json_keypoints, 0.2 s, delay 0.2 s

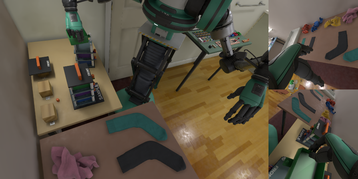R 326 -369 1084, -9 -6 -99, 66 75 -10, 0, tips 15 40 125, 24 52 126, 7 55 125, -10 42 56, -22 42 51. L 380 430 1175, 0 0 -100, -100 0 0, 96, tips 15 12 123, 21 -106 124, 4 -106 126, -13 -107 122, -28 -104 102. Base. Camera 836 139 1599, -58 -14 -80, -45 87 18
{"right": {"points": [337.3, -361.7, 1203.5, 319.7, -376.0, 1085.2, 332.8, -361.1, 1083.1], "thumb": [15.1, 40.5, 124.8], "index": [23.8, 52.4, 126.1], "middle": [6.8, 54.6, 124.9], "ring": [-9.9, 42.5, 55.8], "little": [-21.8, 42.1, 50.5]}, "left": {"points": [379.9, 429.9, 1295.1, 322.0, 430.2, 1175.1, 438.0, 430.2, 1175.2], "thumb": [15.0, 12.1, 123.0], "index": [21.1, -105.7, 124.2], "middle": [3.6, -106.4, 125.8], "ring": [-12.5, -106.9, 121.6], "little": [-28.1, -104.4, 102.2]}, "base": [0.0, 0.0, 0.000]}

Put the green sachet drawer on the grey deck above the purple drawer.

{"right": {"points": [278.1, -391.9, 1179.4, 257.4, -401.4, 1061.1, 273.3, -389.4, 1059.1], "thumb": [18.7, 59.4, 117.7], "index": [21.5, 42.2, 121.9], "middle": [5.9, 46.7, 121.0], "ring": [-10.0, 42.7, 55.6], "little": [-21.4, 42.1, 50.5]}, "left": {"points": [379.8, 429.9, 1295.2, 322.0, 430.2, 1175.1, 438.0, 430.3, 1175.3], "thumb": [15.0, 12.0, 123.1], "middle": [3.7, -106.0, 125.8]}}
